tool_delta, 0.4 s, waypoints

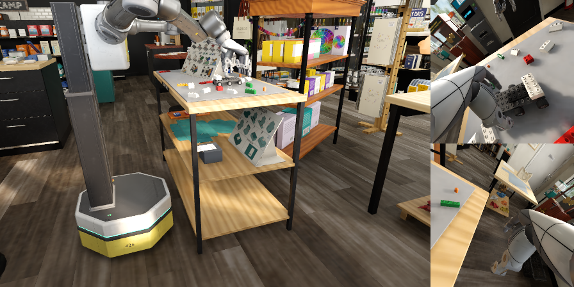R 93 176 1203, 0 100 0, 100 0 7, 55, tips 11 2 134, 16 100 136, 7 47 80, -11 44 71. L 68 229 1710, -1 100 0, -50 -1 87, 51, tips 11 -5 134, 16 -97 135, 7 -47 80, -11 -43 71. Base. Camera 1167, -1 38 92, 100 2 0

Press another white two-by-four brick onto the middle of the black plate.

R500500500t499499500i500501500m500500499r500500500 L398519521501499470501t500500500i501500500m500499499r500500500 B500500500
